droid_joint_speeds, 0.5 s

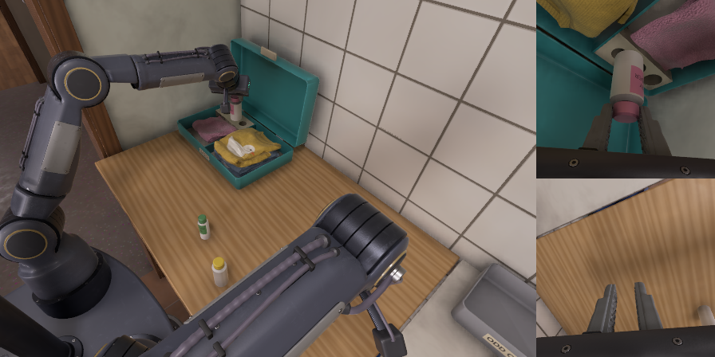R joints -21 -12 -26 97 -22 77 -74, 365 -362 211, 26 3 -97, -90 38 -23, 20. L joints -18 41 -13 60 -45 58 59, 691 255 164, 51 39 -77, -60 80 1, 28. Torso joints 405. Base. Camera 125 -417 670, 52 48 -71, 70 -72 3

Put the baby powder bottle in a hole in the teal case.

[0.00, 0.00, 0.00, 0.00, 0.00, 0.00, 0.00, 0.82, 0.11, 0.23, -0.02, -0.37, 0.06, 0.13, -0.01, 0.78, 0.000, 0.000, 0.000, 0.000]
